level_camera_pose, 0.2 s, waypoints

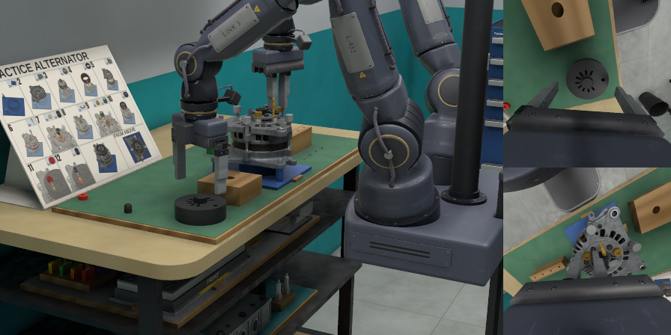R 60 379 1791, 1 100 0, -76 0 -65, 20. L -93 461 1493, 0 100 0, 67 0 -75, 110. Base. Camera 547, 0 28 96, 100 -1 0
R515595698501600500424500435020 L477615623500600500567500425110 B500500500

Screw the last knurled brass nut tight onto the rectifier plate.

R515595698501600500461500408000
